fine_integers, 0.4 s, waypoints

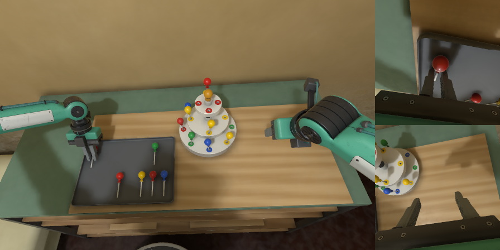R 612 -276 243, 41 14 -90, 33 -94 0, 70. L 449 357 28, -45 -15 -88, 33 -94 0, 14. Base. Camera 246 -153 763, 51 22 -83, 31 -95 -7
61162,-27594,24282,-29480,-5081,-6811,7023,44923,35687,2848,29319,4978,-7343,1360,0,0,0

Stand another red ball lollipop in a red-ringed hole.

61137,-27607,24292,-29471,-5076,-6812,7023,44904,35712,2847,29332,4965,-7320,867,-20,0,2
